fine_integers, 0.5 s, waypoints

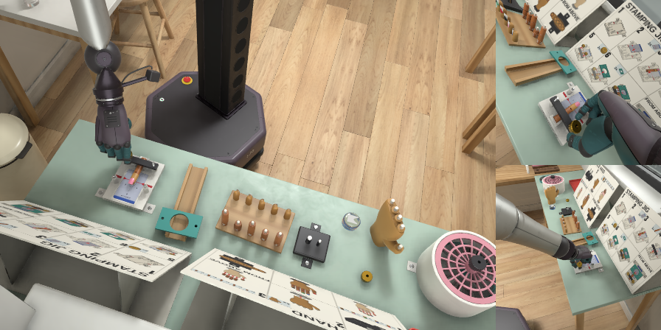R 550 262 54, 0 1 -100, 64 76 1, 16, tips 17 25 124, 15 68 125, 6 45 69, -10 42 62, -21 41 56. Base. Camera 848 812 942, -45 -30 -84, -64 76 7
55039,26222,5382,-10780,-29503,-89,1607,1691,2507,12364,1534,6756,12495,650,4472,6917,-960,4211,6175,-2144,4076,5564,0,0,0

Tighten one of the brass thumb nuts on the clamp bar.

55088,26181,5373,-10796,-29503,-82,0,416,3793,12389,2829,5551,12418,644,4467,6922,-966,4206,6100,-2118,4078,5566,0,0,-1
